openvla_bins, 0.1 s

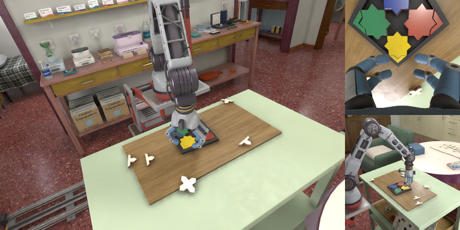R 55 100 731, 10 79 60, 93 15 -34, 47, tips 18 -32 131, 18 31 131, -18 31 131, -18 -31 131. Base. Camera 557, -12 -81 -57

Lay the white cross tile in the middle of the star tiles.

127 136 114 133 122 127 96 128 128 128 128 128 128 128 128 128 128 128 128 128 128 128
